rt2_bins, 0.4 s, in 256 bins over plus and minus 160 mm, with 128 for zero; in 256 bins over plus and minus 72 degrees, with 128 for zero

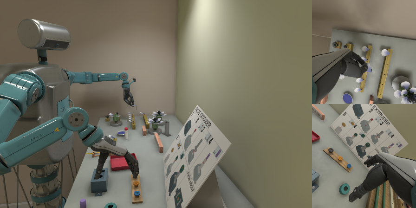R 381 -420 992, 0 0 -100, 100 0 0, 96, tips 15 -12 123, 21 106 124, 4 106 125. L 494 512 1008, 59 -45 -68, 54 -41 74, 0, tips 21 -58 117, 21 -67 126, 5 -35 77. Base. Camera 408 -1007 1356, 17 96 -22, 99 -17 1

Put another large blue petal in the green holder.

0 128 128 128 128 128 128 0 128 128 128 128 128 128 128 128 128 63 123 129 131 128 62 255 128 128 128 128 128 128 128 128 128 128 128 128
